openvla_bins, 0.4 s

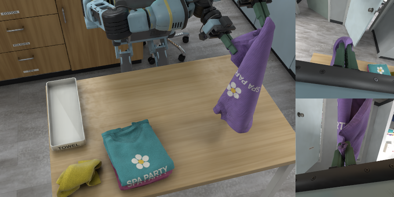R 293 -163 1076, 48 82 -31, 74 -18 65, 5. L 352 -229 959, 20 94 -27, -97 17 -16, 4. Base. Camera 1828, 1 -66 -75

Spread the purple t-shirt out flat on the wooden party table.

114 118 108 119 93 141 14 148 136 138 128 128 128 4 128 128 128
